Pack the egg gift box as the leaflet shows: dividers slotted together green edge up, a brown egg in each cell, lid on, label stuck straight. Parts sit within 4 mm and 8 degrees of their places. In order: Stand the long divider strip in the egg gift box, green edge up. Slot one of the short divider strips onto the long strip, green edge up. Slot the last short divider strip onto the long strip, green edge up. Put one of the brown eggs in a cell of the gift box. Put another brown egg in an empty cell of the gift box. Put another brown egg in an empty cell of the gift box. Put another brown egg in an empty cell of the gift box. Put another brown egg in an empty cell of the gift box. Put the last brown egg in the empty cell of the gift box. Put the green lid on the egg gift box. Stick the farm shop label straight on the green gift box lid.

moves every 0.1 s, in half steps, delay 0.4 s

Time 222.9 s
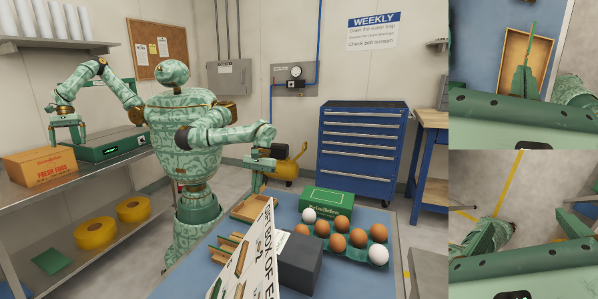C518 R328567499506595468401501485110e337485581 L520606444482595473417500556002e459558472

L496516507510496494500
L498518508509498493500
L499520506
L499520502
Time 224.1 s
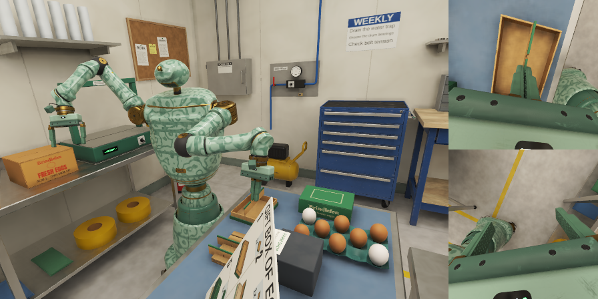C518 R328567499506595468401501485110e337485581 L520614446487597480416500555002e457567475

L502506501492500505500
L502506501492500505500
L502508501494500506500
L499510502495500504500
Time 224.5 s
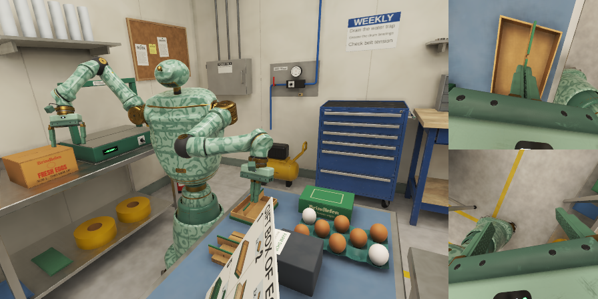C518 R328567499506595468401501485110e337485581 L519615445486597480416500555002e457568475

L499512502
L501512503
L502512501
L502510501
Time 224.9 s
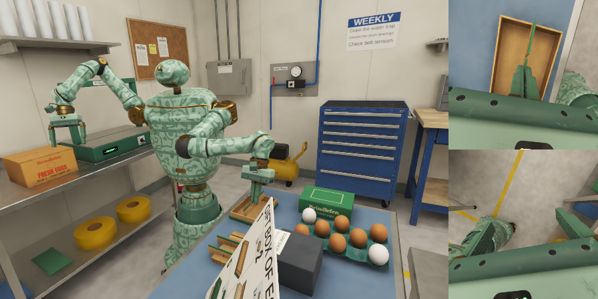C518 R328567499506595468401501485110e337485581 L520616445482595475417499555002e458568475

L502508501
L500506500
hold
hold
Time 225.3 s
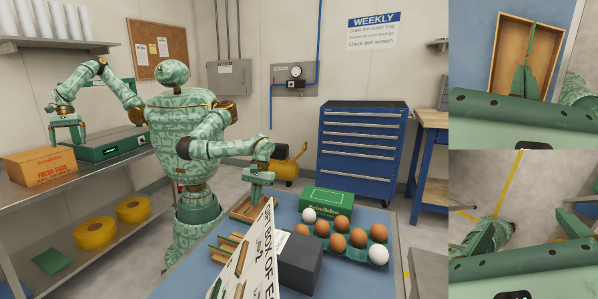C518 R328567499506595468401501485110e337485581 L519619445482595474417499555002e459570475

L500502500499500502511
hold
hold
hold
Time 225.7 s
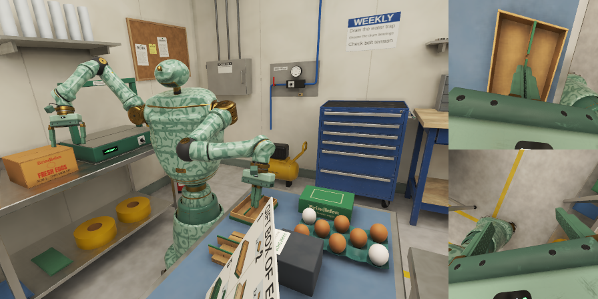C518 R328567499506595468401501485110e337485581 L520620445483595474416500555002e459571476

hold
hold
L500482500
L500464500500498500500
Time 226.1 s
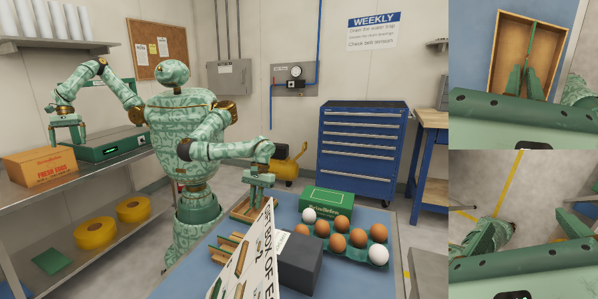C518 R328567499506595468401501485110e337485581 L520620445482595474416499555013e459572476

L498442487500494500500
L495430469500488500500
L488438437500478500500
L483450411500468500509
L481460398500462500500
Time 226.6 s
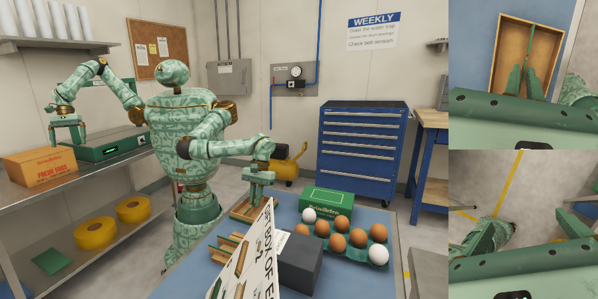C518 R328567499506595468401501485110e337485581 L520617445482595474416499554013e458569475

L481460395500460500500
L481460395498462499500
L481460395498462499500
L481462398497460501500
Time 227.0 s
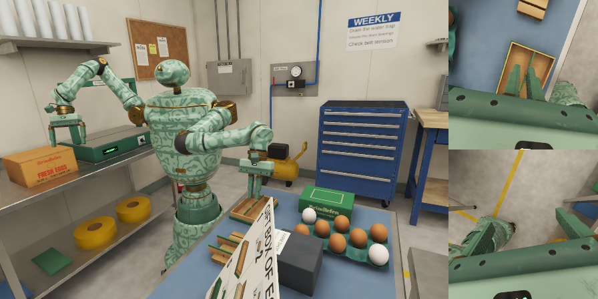C518 R328567499506595468401501485110e337485581 L517603430488595471407499538022e459565474

L481464403497460501500
L481470414497462501500
L481476426497462501500
L482488445498460499500
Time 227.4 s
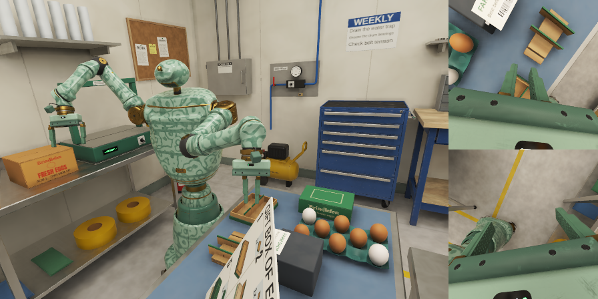C518 R328567499506595468401501485110e337485581 L514594408497595470401500510022e466566470

L479498462497460498500
L476510481496462500500
L476518497497462501500
L477526512500462500500
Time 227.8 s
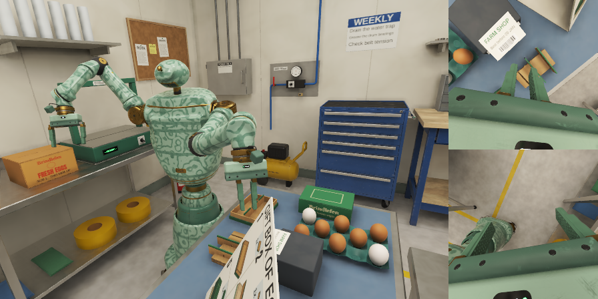C518 R328567499506595468401501485110e337485581 L511589392505595470401500485022e473563467

L475534522498460499500
L474538529498460499500
L474536531500462500500
L474536531500462500500
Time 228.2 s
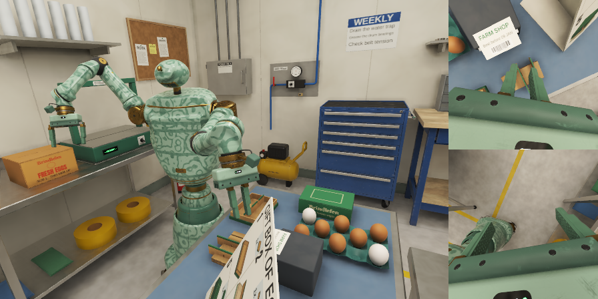C518 R328567499506595468401501485110e337485581 L505591387515595472411501455022e473564467

L474536531500462500500
L476534528500466500500
L478528524501470498500
L486520520503476499500
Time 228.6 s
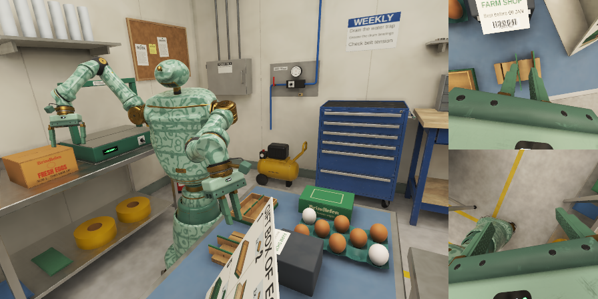C518 R328567499506595468401501485110e337485581 L500598393523594476427500431022e466572472

L489516514502484501500
L495508509500492500500
hold
hold
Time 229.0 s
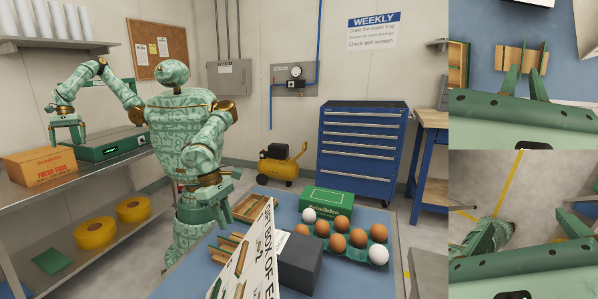C518 R328567499506595468401501485110e337485581 L495605398529594482446500416022e463576475

hold
L503512495
L505526491499502502500
L505540491
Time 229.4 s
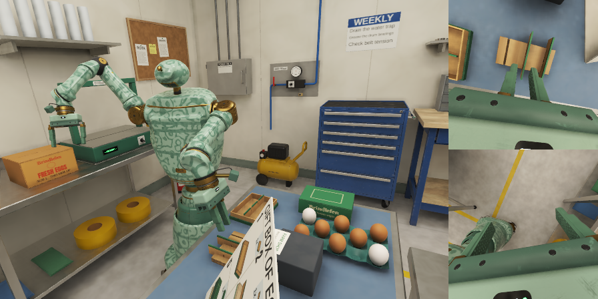C518 R328567499506595468401501485110e337485581 L494607400529594484451500413022e462577476

L503544495500502500500
L501538498500502500500
L502528501
L501516503
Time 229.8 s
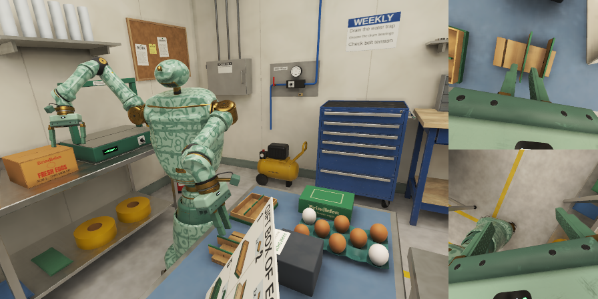C518 R328567499506595468401501485110e337485581 L495612398529594484450500413022e464578476

hold
hold
L500498500500500500478
hold
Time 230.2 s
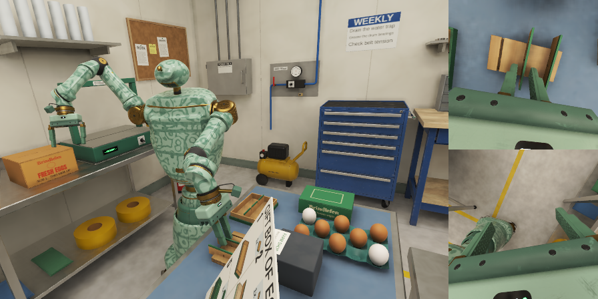C518 R328567499506595468401501485110e337485581 L495618398529594484449500414022e465581476

hold
hold
hold
hold
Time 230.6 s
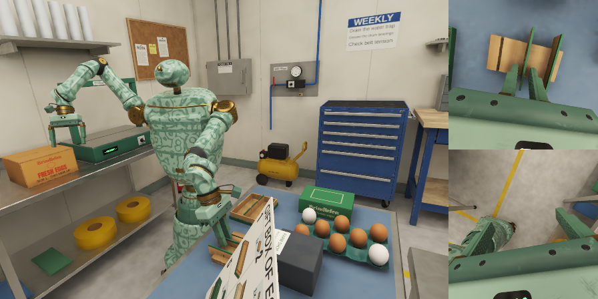C518 R328567499506595468401501485110e337485581 L495618398529594483449500414005e465581477

L502482501
L502462501
L504438509
L510424522e485482498
L522418546500502500500e484498507
L532426568e482510515
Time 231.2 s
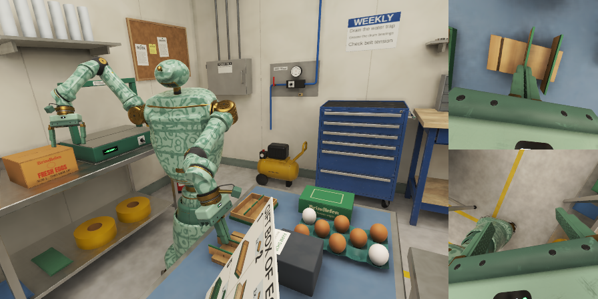C518 R328567499506595468401501485110e337485581 L495616398529594483449500414002e464580476

L539448586503504499500e478520524
L543472600503504499500e472524532
L545498604e476532537
L546516602503502499500e481538540
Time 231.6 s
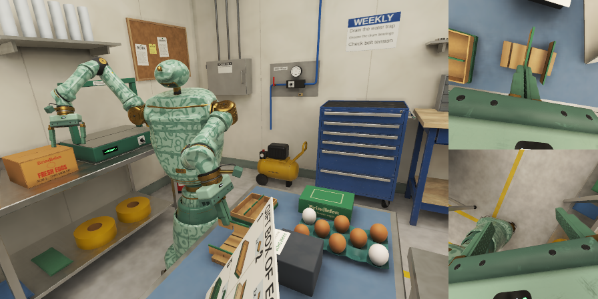C518 R328567499506595468401501485110e337485581 L497603403528594482449499414002e462578477

L541532592e486542538
L534542576503502499500e494542538
L525540557e502538532
L517528538502502501500e506528522
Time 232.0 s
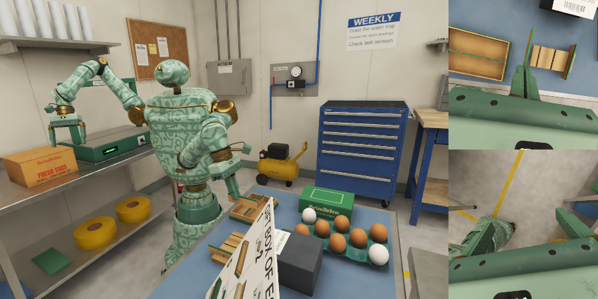C518 R328567499506595468401501485110e337485581 L505596422528594481447499415002e456584483

L509516520
hold
hold
hold
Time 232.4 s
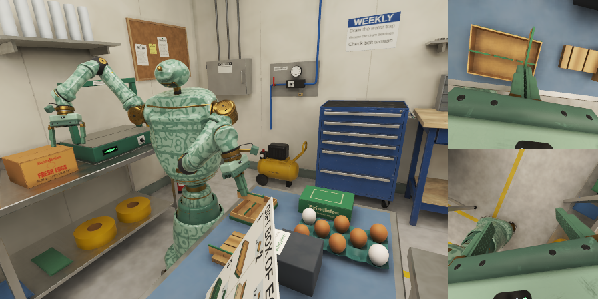C518 R328567499506595468401501485110e337485581 L512603438528594482445500416002e455593491

L501502503504500505500
L499504506508500510500
L499510506509498512500
L499514506509498512500e503490488
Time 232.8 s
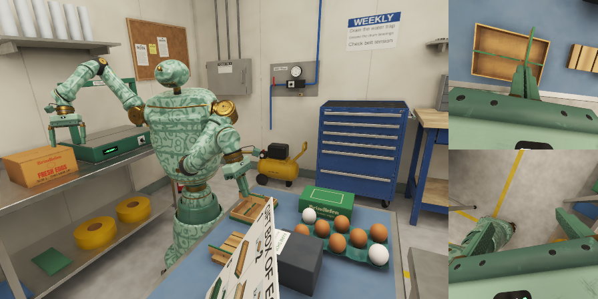C518 R328567499506595468401501485110e337485581 L513605441527595482445500417002e455595493

L500518504
L499520502502500504500
L499518502
L499516502
